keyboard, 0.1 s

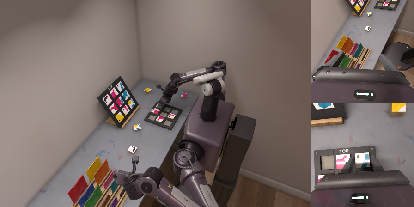R 5 1143 1212, -41 89 20, 44 0 90, 53. L -140 893 499, -23 73 64, 95 32 -2, 110. Base. Camera 1180, -2 68 73, 100 3 0

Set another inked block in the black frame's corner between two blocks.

R> a2 r9 w4
